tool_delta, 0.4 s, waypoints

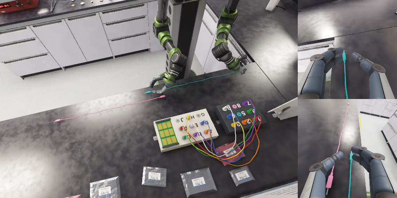R -24 849 583, -83 53 -19, -35 -22 91, 20, tips 0 -19 145, 12 17 146, -12 18 146. L 577 849 731, 82 53 21, 10 22 -97, 20, tips 0 19 145, 12 -18 147, -12 -18 147. Base. Camera 920, -5 86 51, 100 6 0

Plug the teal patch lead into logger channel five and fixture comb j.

R488518520500501498501t500500500i500500500m500500500 L495483529500501501499t500500500i500501500m500499500 B500500500
